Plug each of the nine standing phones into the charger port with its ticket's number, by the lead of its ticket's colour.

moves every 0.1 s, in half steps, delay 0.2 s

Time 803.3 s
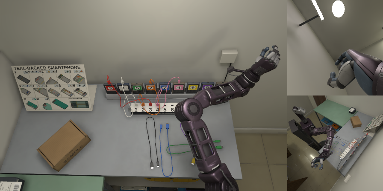C558 R606674407551461577519418446013t514521590i515558591m505536562r492534555l482533550e525702353

hold
R499516498
R498536499e497528511
R499560498e491556519
R499574498500502500500e490572522
R499570496e495562518
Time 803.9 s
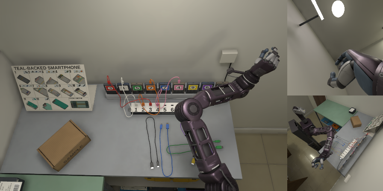C558 R606678406551461577519418446013t514521590i515558591m505536562r492534555l482533550e525703354

R499552496e495548512
R499528496
hold
hold
hold
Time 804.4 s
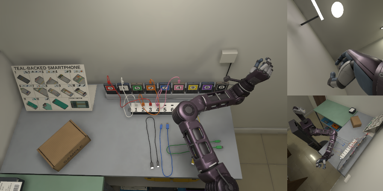C558 R606692406551461576518418446013t514521590i515558591m505536562r492534555l482533550e523716358

B501500500
B509503500
B523507501
B538511501
R482496497 B549513502
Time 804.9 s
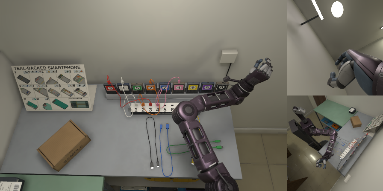C558 R606692406552461576519418446013t514521590i515558591m505536562r492534555l482533550e522717358

B553515502
B550514502
B540512501
B525507500
hold
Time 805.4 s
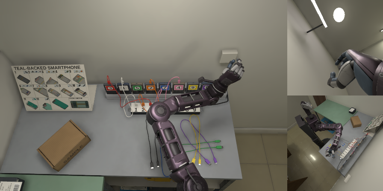C558 R576692407551461577519418446013t514521590i515558591m505536562r492534555l482533550e497717358

hold
hold
hold
hold
hold
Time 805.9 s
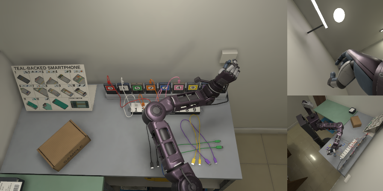C558 R575692407551461577519418446013t514521590i515558591m505536562r492534555l482533550e491717358

hold
hold
R500512492502504506500
R499526484504508513500
R498550471506514525500
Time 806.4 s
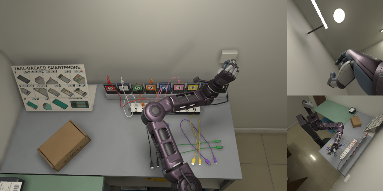C558 R573692407551461577519418446013t514521590i515558591m505536562r492534555l482533550e490717358

R499570463507520536500
R499588454509526543500
R499598450511530549500e478482484
R500606446512532553500
R502608445510532553500
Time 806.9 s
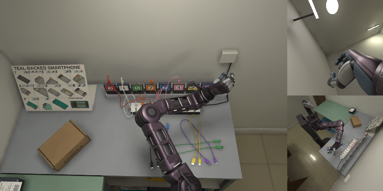C558 R574706400568471567529426439013t514521590i515558591m505536562r492534555l482533550e485714355

R502608445511532555500
R503604447512532553500
R503604447512532553500
R503604447512532553500
R503604447511532555500
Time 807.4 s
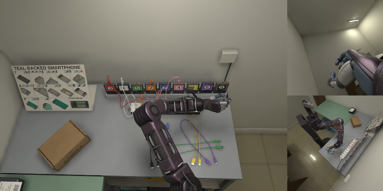C558 R575733387590501544539449423013t514521590i515558591m505536562r492534555l482532550e486707353

R502606445511532555500
R503606447512532553500e580476515
R503606447512532553500e589482517
R503604447512532553500
R502604445510532553500
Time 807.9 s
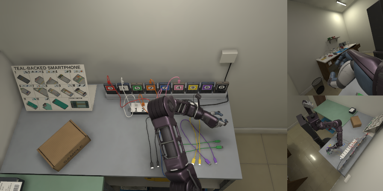C558 R575763372588542520532476408013t514521590i515558591m505536562r492534555l482532550e499700355

R502604445510530553500
R503604449512530553500
R502602453510528547500
R503594461509522537500
R501576475505512524500
